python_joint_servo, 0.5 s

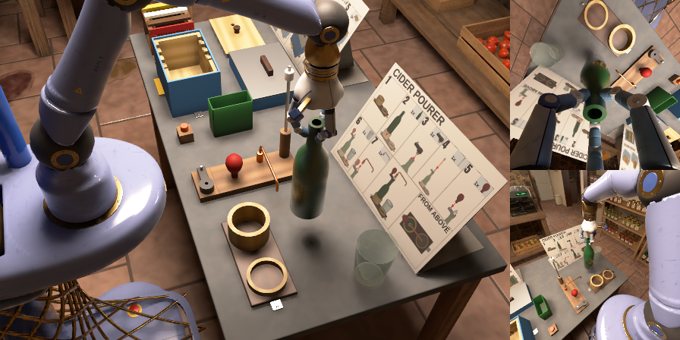R joints 1 23 -12 91 5 66 -113, 532 -76 338, 1 1 -100, -17 99 0, 22, tips 0 -17 145, 15 8 145, -20 11 145. Torso joints 590. Base. Camera 167 -788 1107, 21 63 -75, 95 -32 0
arm.servo_j([0.012, 0.405, -0.202, 1.586, 0.095, 1.151, -1.980])
arm.gripper.move(0.022)
arm.move_thumb(0.000, -0.017, 0.145)
arm.move_index(0.015, 0.008, 0.145)
arm.move_middle(-0.020, 0.011, 0.145)
torso.move(0.590)
base.move(0.000, 0.000, 0.000)

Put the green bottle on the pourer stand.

arm.servo_j([-0.016, 0.137, -0.201, 1.866, 0.038, 1.141, -1.944])
arm.gripper.move(0.007)
arm.move_thumb(0.000, 0.007, 0.131)
arm.move_index(-0.015, -0.010, 0.122)
arm.move_middle(0.009, -0.005, 0.126)
